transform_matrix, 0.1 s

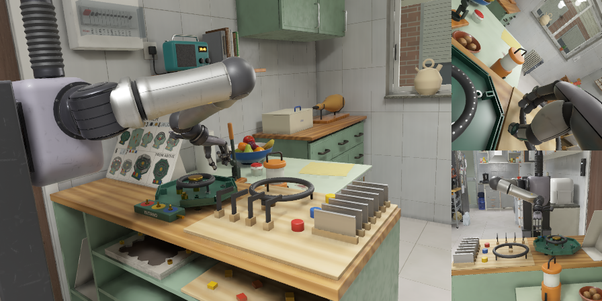R 502 -64 129, 18 -4 -98, 95 -23 19, 26, tips 13 20 104, 20 59 105, 5 58 105, -8 34 56. Base. Camera -287 -789 390, 74 65 -20, 65 -76 -8
matrix: 0.236 0.955 0.182 0.502 0.972 -0.233 -0.038 -0.064 0.006 0.185 -0.983 0.129; gripper: 0.026; thumb: 0.013 0.020 0.104; index: 0.020 0.059 0.105; middle: 0.005 0.058 0.105; ring: -0.008 0.034 0.056
base: 0.000 0.000 0.000

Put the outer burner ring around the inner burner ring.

matrix: -0.054 0.989 0.137 0.502 0.998 0.052 0.018 -0.079 0.011 0.138 -0.990 0.129; index: 0.019 0.059 0.105
